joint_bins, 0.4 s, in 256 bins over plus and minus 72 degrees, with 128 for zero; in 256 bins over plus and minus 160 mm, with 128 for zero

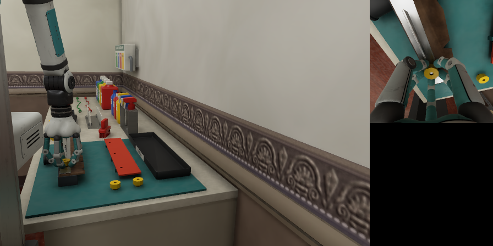R joints 14 25 135 0 20 138, 409 -90 69, 0 0 -100, -88 -47 0, 28, tips 0 -22 147, 21 -7 148, 13 18 148, -13 17 148, -22 -7 147. Torso joints 739. Camera -502 -309 411, 96 -17 -23, -17 -99 3

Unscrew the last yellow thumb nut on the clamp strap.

128 128 128 128 128 128 14 128 142 120 108 134 115 115 111 115 140 111 115 148 135 115 128
